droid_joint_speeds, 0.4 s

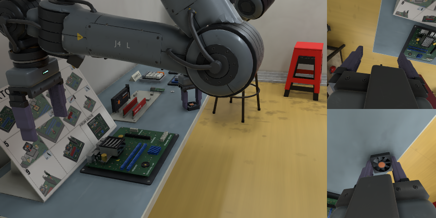R joints -43 1 36 94 -40 -50 56, 50 -433 18, 0 0 -100, -79 -61 0, 49. L joints -38 6 -5 142 7 -103 0, 212 242 265, 0 0 -100, 0 -100 0, 94. Torso joints 714. Base. Camera -187 721 550, 27 -86 -42, -96 -27 -5

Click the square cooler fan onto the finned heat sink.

[-0.05, -0.07, 0.10, 0.23, -0.21, -0.11, 0.14, 0.58, 0.00, 0.00, 0.00, 0.00, 0.00, 0.00, 0.00, 0.00, 0.000, 0.000, 0.000, 0.000]
